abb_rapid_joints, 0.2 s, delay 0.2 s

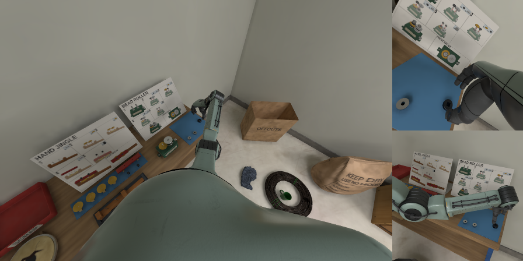R joints 24 39 61 31 -81 -58, 742 -174 90, -1 0 -100, 83 56 -1, 68, tips 19 12 149, 31 99 150, 8 99 150, -13 48 80. Torso joints 679. Camera 100 -16 841, 55 -12 -82, -21 -98 0
MoveAbsJ [24.2,39.4,60.9,30.9,-80.9,-57.7], vmax, fine, tool0;
g_MoveTo 67.5;
Set_thumb [19.4,12.3,148.7];
Set_index [30.9,98.8,149.9];
Set_middle [8.1,99.2,149.7];
Set_ring [-13.5,48.5,79.9];
Set_torso [678.7];

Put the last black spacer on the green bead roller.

MoveAbsJ [24.9,41.4,50.7,32.5,-74.3,-63.6], vmax, fine, tool0;
g_MoveTo 68.0;
Set_thumb [19.5,12.2,148.7];
Set_middle [8.1,99.5,149.5];
Set_ring [-13.5,48.5,80.0];
